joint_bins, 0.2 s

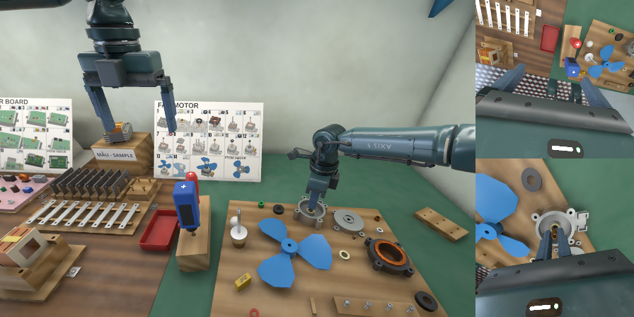R joints 102 30 -118 76 -74 71 -24, 552 -195 70, 0 -1 -100, 91 -41 1, 12. L joints 137 36 -116 87 126 -97 44, 459 205 346, 0 0 -100, 0 -100 0, 110. Torso joints 346. Base. Camera 118 4 495, 84 4 -54, 5 -100 0

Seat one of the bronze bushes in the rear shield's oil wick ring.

126 127 128 126 128 127 128 17 128 128 128 128 128 128 128 255 128 128 128 128
